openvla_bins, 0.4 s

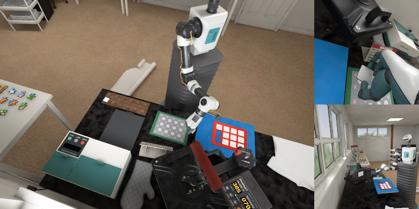R 229 170 1090, -6 56 83, -67 59 -45, 22, tips 17 21 107, 17 71 108, 6 45 64, -10 42 57, -22 42 52. Base. Camera 1124, 4 -56 -83

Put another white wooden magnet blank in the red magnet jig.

199 149 119 129 106 93 18 128 128 128 128 128 128 128 128 128 128 128 128 128 128 128 128 128 128
